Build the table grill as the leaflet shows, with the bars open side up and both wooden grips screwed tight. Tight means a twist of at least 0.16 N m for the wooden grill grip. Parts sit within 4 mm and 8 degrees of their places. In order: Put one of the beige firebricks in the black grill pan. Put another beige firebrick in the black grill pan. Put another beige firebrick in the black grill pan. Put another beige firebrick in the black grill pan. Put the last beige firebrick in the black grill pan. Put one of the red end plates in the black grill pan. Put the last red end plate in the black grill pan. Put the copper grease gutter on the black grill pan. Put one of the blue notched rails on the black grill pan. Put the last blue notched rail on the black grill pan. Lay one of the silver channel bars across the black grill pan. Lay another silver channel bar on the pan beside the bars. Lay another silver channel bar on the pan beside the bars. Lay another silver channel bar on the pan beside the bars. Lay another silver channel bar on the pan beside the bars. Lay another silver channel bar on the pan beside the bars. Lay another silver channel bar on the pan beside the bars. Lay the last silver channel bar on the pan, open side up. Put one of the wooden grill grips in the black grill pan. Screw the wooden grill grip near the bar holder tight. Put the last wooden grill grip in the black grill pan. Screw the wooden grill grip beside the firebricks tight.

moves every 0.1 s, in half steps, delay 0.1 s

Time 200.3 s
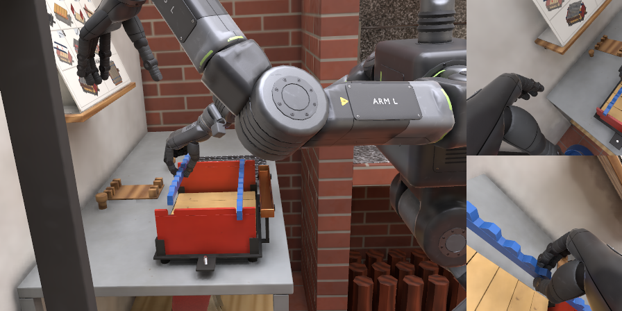C518 R459596514483597518402482504007t514533624i523555625m507554626r490543556l478542550e532585565 L451525441512598516588497453096t515512623i521394624m504394625r487393622l472396602e509533390

hold
R501502498501500498500
R499508497503502495500
R498516496506502494500
R498520496506500494500
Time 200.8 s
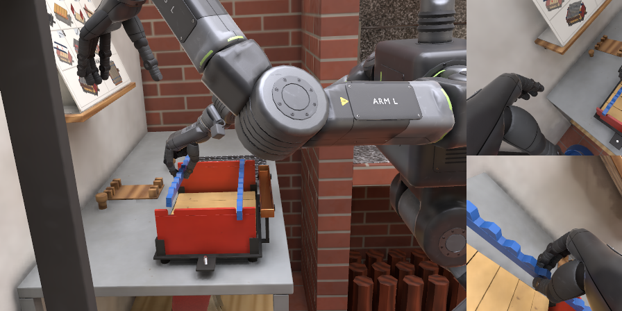C518 R459597514485597519401484504007t515532625i523555625m507554626r490543556l478542550e531585564 L451525441512598516588497453096t515512623i521394624m504394625r487393622l472396602e509533390

R499522497
R501522498501500498500
R503518499
R503512499
hold
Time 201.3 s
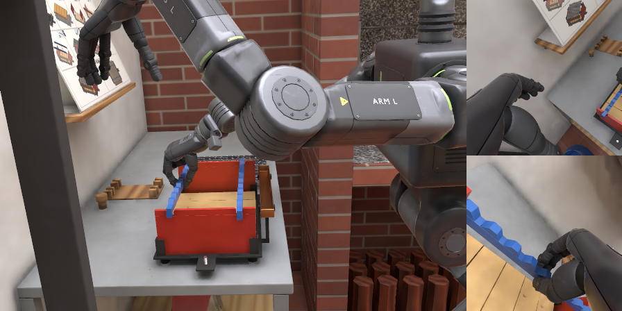C518 R458603514488597522401487504007t515532625i523554625m507554626r490543556l478542550e532587563 L451525441512598516588497453096t515512623i521394624m504394625r487393622l472396602e509533390

hold
R502498501
hold
Rt501520493i499494498m498489494
R502500501t501510497i500497499m499494497
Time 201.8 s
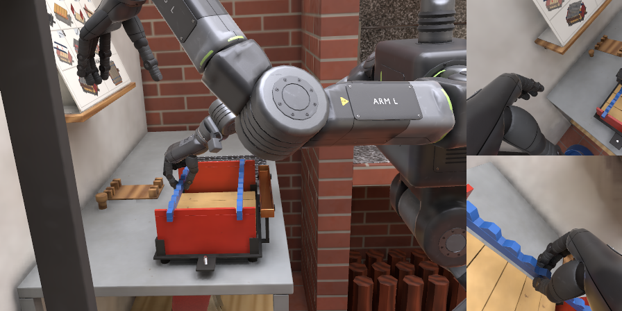C518 R458604514488597522401486504007t515532625i523554625m507554626r490543556l478542550e532587563 L451525441512598516588497453096t515512623i521394624m504394625r487393622l472396602e509533390

Rt500499500i499500500m501500500
Ri500501500m501501500
Rt500499500i500502500m500501500
Rt500498500i500502500m500502500
Rt500498500i500503500m500503500
Rt500493499i500509500m500511499r500498504l500499503
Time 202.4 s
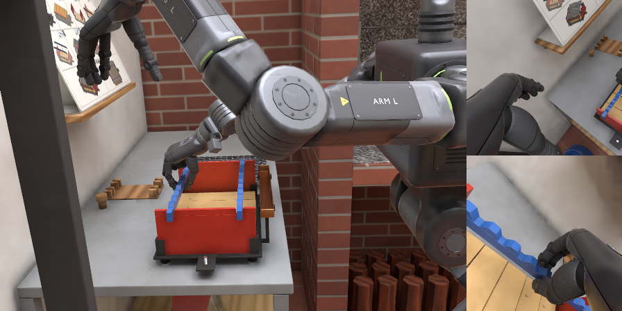C518 R458604514488597522401487504013t515529625i523558625m507557626r490543556l478542550e532587563 L451525441512598516588497453096t515512623i521394624m504394625r487393622l472396602e509533390

Rt500496500i500509500r500499503
Rt500499500m499507500r500498507l501498506
Rm499502500r500500504l501499503
Rr500500504
Rr500500502l500500502
